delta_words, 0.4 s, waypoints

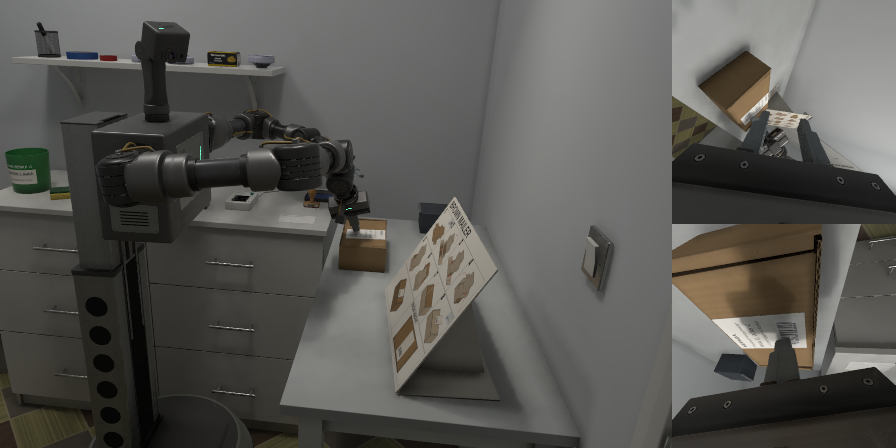R 80 533 1454, 26 84 48, -97 25 8, 0. L 83 451 1660, 57 32 -76, 45 -89 -4, 40. Base. Camera 628, 1 34 94, 100 -4 0

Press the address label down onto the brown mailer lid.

R right 1 down 10 tipaway 0 L right 1 down 1 tipaway 0 B500500500
